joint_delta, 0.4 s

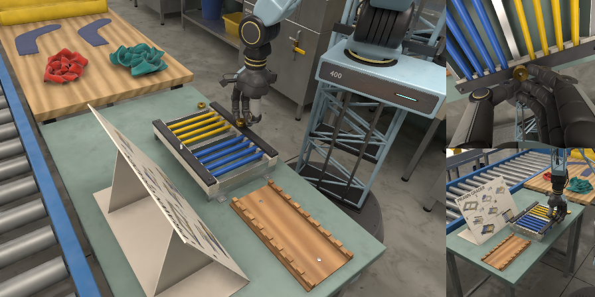R joints -11 34 -51 141 61 30 39, 390 -222 854, -1 0 -100, -65 -76 1, 0, tips 0 -11 173, 30 19 178, 0 9 175, -30 1 173. Torso joints 482. Base. Camera 1131 179 1415, -65 -42 -63, -58 81 5

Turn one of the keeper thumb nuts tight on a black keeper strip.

R484513477488508524593501t500515492i500483494m500493498r500498500 B500500500
